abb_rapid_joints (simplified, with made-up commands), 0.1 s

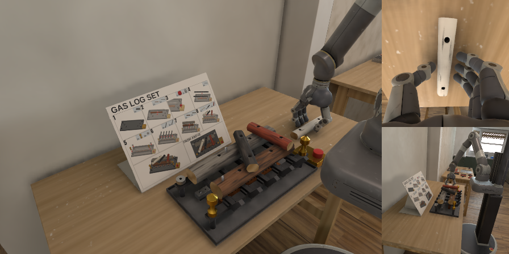R joints 65 32 25 127 -36 27 -18, 380 -280 34, 5 0 -100, 99 -10 5, 45, tips 0 -35 176, 30 33 178, 0 33 178, -30 33 178. Torso joints 757. Base. Camera -3 698 644, 64 -54 -54, -67 -74 -6
MoveAbsJ [64.7,32.4,24.8,127.5,-36.2,26.7,-17.5], v10, fine, tool0;
g_MoveTo 44.9;
Set_thumb [0.0,-34.9,176.0];
Set_index [30.3,33.0,177.9];
Set_middle [0.0,33.3,178.3];
Set_ring [-30.3,33.0,178.1];
Set_torso [756.8];
Set_base [0.0,0.0,0.0];

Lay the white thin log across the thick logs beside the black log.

MoveAbsJ [64.0,33.0,24.0,127.5,-36.6,25.7,-16.7], v60, fine, tool0;
g_MoveTo 39.0;
Set_thumb [0.0,-29.9,176.0];
Set_index [30.3,29.0,177.9];
Set_middle [0.0,28.3,178.4];
Set_ring [-30.3,29.0,178.1];
Set_base [0.1,0.0,0.0];
